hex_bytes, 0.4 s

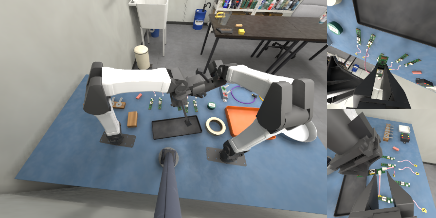R 110 448 392, -81 59 0, -18 -24 95, 28. L 84 494 339, 9 83 55, -98 18 -11, 19. Camera 631, 0 84 53, 100 0 0

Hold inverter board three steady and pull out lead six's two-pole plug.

8247FD7DA8367FA825A167DB9397F494F827BD8E23
